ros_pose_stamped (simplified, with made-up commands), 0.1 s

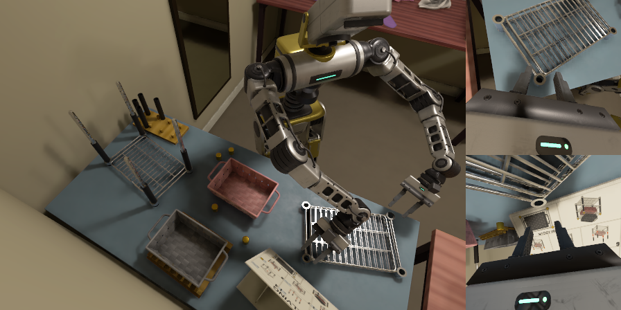R 563 -214 86, 24 -73 -64, 95 32 0, 44. L 524 161 83, 23 -67 -71, -95 -32 0, 44. Base. Camera 697 -508 986, -54 16 -82, 31 95 -2
right_pose: {position: {x: 0.5634, y: -0.2135, z: 0.0863}, orientation: {x: 0.529, y: 0.734, z: -0.250, w: 0.344}}
right_gripper: {position: 0.0435}
left_pose: {position: {x: 0.5239, y: 0.1610, z: 0.0833}, orientation: {x: 0.751, y: -0.537, z: 0.312, w: 0.222}}
left_gripper: {position: 0.0439}
base: {forward: 0.0000, left: 0.0000, turn_left: 0.000}

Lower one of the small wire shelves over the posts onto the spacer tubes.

right_pose: {position: {x: 0.5632, y: -0.2140, z: 0.0653}, orientation: {x: 0.529, y: 0.735, z: -0.249, w: 0.345}}
left_pose: {position: {x: 0.5247, y: 0.1610, z: 0.0617}, orientation: {x: 0.750, y: -0.539, z: 0.312, w: 0.223}}
base: {forward: -0.0002, left: 0.0001, turn_left: 0.000}
